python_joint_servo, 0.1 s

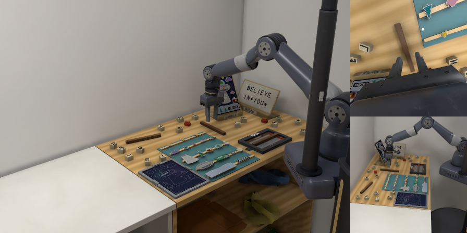R joints -42 65 49 1 66 8, 514 413 62, -1 0 -100, -56 83 1, 37. Torso joints 516. Base. Camera -1289 672 844, 92 -4 -39, -5 -100 -1
arm.servo_j([-0.734, 1.139, 0.853, 0.009, 1.151, 0.139])
arm.gripper.move(0.037)
torso.move(0.516)
base.move(0.000, 0.000, 0.000)

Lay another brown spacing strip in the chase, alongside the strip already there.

arm.servo_j([-0.728, 1.154, 0.862, 0.009, 1.128, 0.141])
